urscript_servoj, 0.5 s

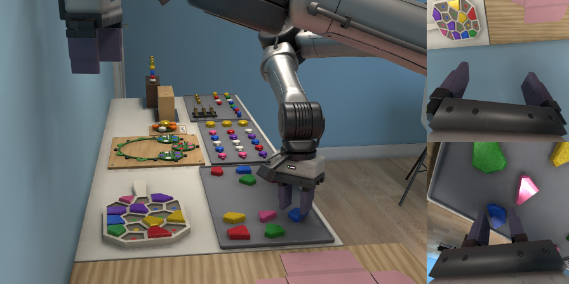R joints 84 37 -115 135 -115 74 38, 312 -131 885, 0 0 -100, 90 -43 0, 34. L joints 111 21 -98 70 108 -97 48, 614 120 1211, 0 0 -100, 0 100 0, 94. Torso joints 431. Base. Camera 333 907 1345, 13 -94 -31, -99 -14 0
servoj([1.4655, 0.6491, -2.0128, 2.3614, -2.0058, 1.2866, 0.6673]) # right
rq_move(163) # right
servoj([1.9404, 0.3683, -1.7056, 1.2133, 1.8932, -1.6926, 0.8411]) # left
rq_move(0) # left
set_torso([0.431])
set_base([0.000, 0.000, 0.0000])

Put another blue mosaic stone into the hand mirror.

servoj([1.4433, 0.6430, -2.0268, 2.3438, -2.0332, 1.2826, 0.6595]) # right
set_base([0.000, 0.000, 0.0001])
